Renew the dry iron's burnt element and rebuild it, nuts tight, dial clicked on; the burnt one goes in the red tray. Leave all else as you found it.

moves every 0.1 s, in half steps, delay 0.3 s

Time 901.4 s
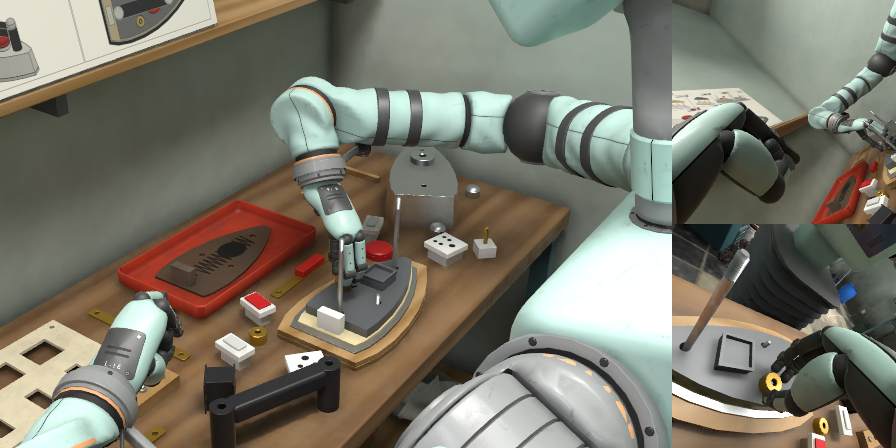C529 R507652489500600500555500417019t511523605i520556605m505554605e561604510 L467624418518553583489585449000t518463567i515461604m505463562e466610300

R503496498500388500500t502499500
R503496498501388502500i500501500m501501500
R502498499501386502500
R502498499500388500500
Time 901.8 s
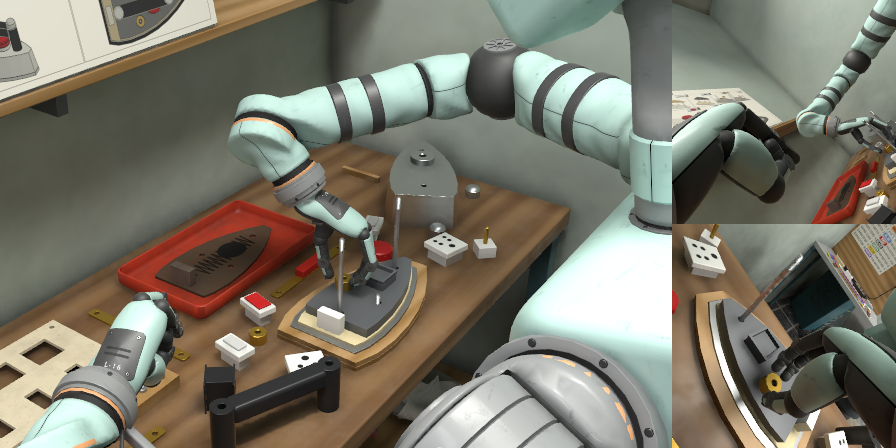C529 R507652489500600499599500486022t511522605i520556605m505556605e550589505 L467624418518553583489585449000t518463567i515461604m505463562e466610300

R502498499500390500500e506466498
R502498499500388500500
R504496500500388500500
R504496500498390501500
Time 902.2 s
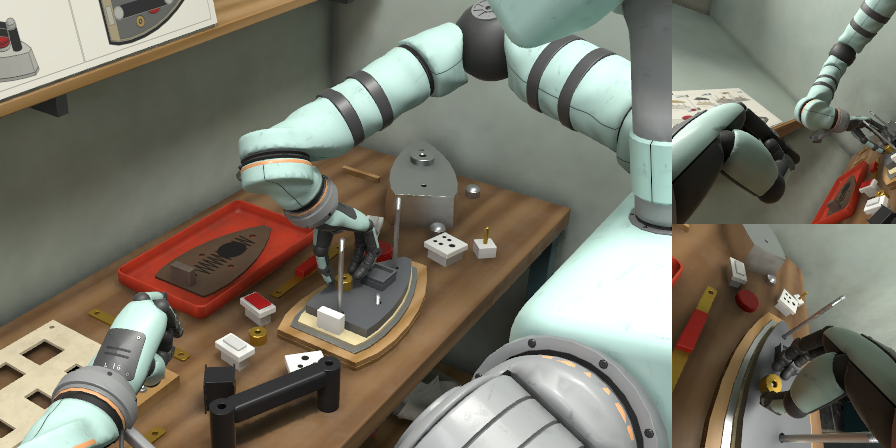C529 R507652489500600500576500565023t513521605i520557605m506557605e549579503 L467624418518553583489585449000t518463567i515461604m505463562e466610300

R502496499498390501500e562486532
R503498501498390501500
R503498501498392501500
R503498501498392501500
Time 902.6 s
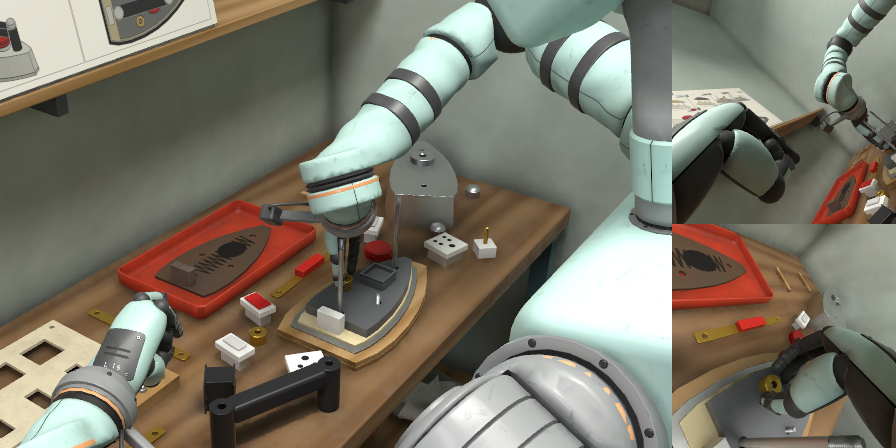C529 R507652489501600500500500600024t513521605i520557605m506557605e559573507 L467624418518552583489585449000t518463567i515461604m505463562e466610300

R503496501498390501500
R503498501498388501500
R504504502497390502500
R504510502497398502500e532482499 Le498502504
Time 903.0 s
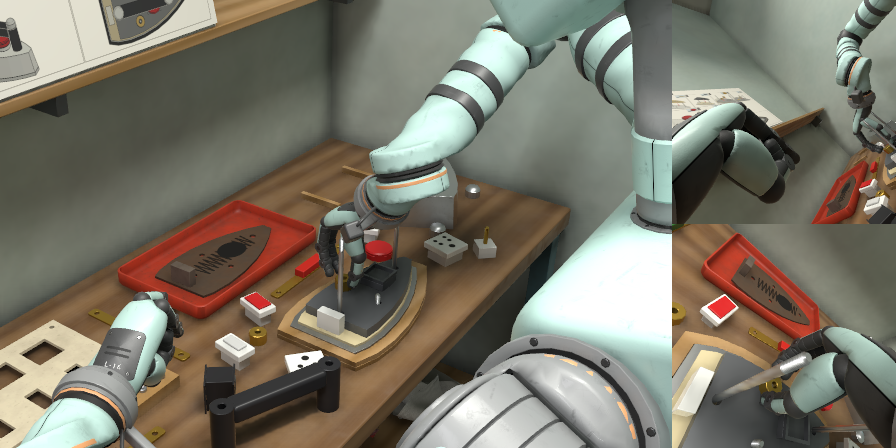C529 R507652488502600501425501566024t513521605i520557605m506557605e579572514 L467624418518553583489585449000t518463567i515461604m505463562e466610300

R499504503497438502500e504482495
R496498505497480502500
R498496501
hold
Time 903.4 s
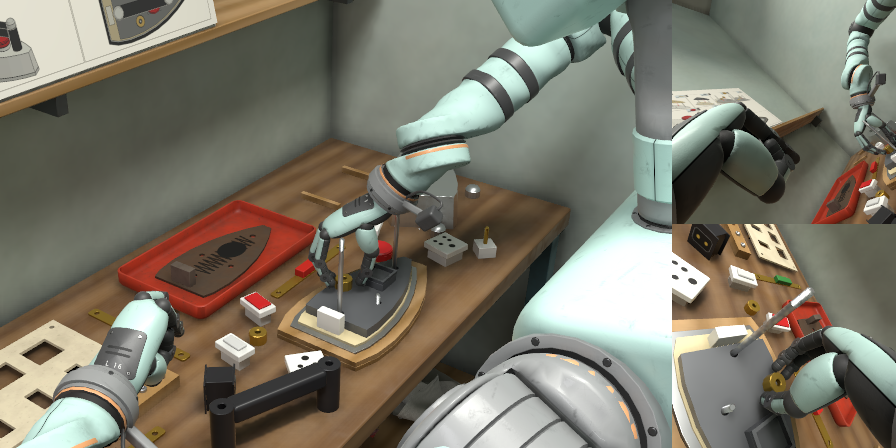C529 R507654488501600501400501494024t513521605i520557605m506558605e588570514 L467624419518553583489585449000t518463567i515461604m505463562e466610300

hold
R503498501
hold
hold
